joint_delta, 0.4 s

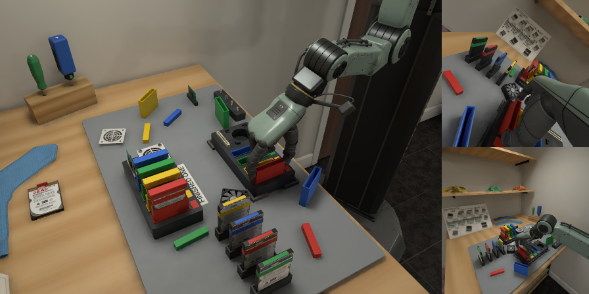R joints 4 -1 109 -12 -73 19, 566 -58 79, 0 -1 -100, 92 -39 0, 49, tips 20 11 149, 20 104 150, 8 54 75, -13 52 67. Torso joints 781. Base. Camera 1100 237 649, -59 -48 -65, -64 77 0

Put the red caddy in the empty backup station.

R499501510500488498509t500491500i500508500m500500503r500499503
